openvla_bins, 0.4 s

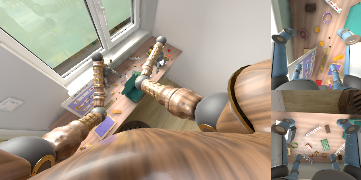R 212 -278 1035, 0 43 90, -99 12 -6, 186, tips 0 -103 179, 103 0 179, 0 103 179, -103 0 179. L -280 -120 952, 0 43 90, 97 -21 10, 186, tips 0 103 179, 103 0 179, 0 -103 179, -103 0 179. Base. Camera 1795, 0 -43 -90

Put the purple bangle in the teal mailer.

105 136 143 129 152 179 206 128 133 128 117 128 128 128 117 128 139 128 128 153 126 153 128 123 118 206 128 122 128 117 128 128 128 139 128 138 128 128 128 128 128
